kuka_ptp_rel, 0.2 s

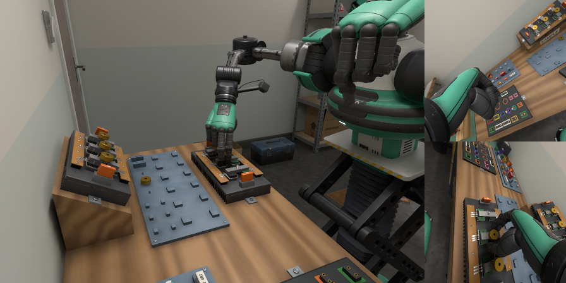R joints 110 68 -107 127 87 -46 4, 427 -129 68, 0 -2 -100, 57 82 -1, 36, tips 14 22 124, 24 72 125, 6 74 125, -10 40 64, -22 40 57. L joints 126 73 -79 124 89 -92 50, 431 243 306, 0 0 -100, -100 1 0, 0, tips 21 -44 81, 17 -48 125, 6 -43 74, -10 -40 66, -22 -38 60. Torso joints 224. Base. Camera 736 500 387, -36 -85 -38, -92 39 0

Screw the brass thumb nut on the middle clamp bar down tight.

R: GRIP(35.3)
R: SET_ring({ring_x 0.0, ring_y 0.8, ring_z 0.9})
R: SET_little({little_x -0.3, little_y 0.0, little_z 1.6})
